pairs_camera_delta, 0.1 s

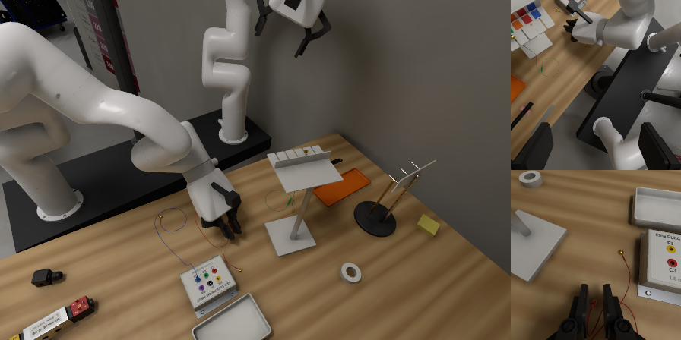R -63 145 666, 45 88 18, -71 47 -53, 16. L 52 -282 579, -42 75 51, -89 -46 -5, 89. Camera 634, 9 -68 -73

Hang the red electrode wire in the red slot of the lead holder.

R: position x=+0 y=-15 z=-15 rotation rx=+1.4 ry=-3.8 rz=-0.5 | L: position x=+0 y=+0 z=+0
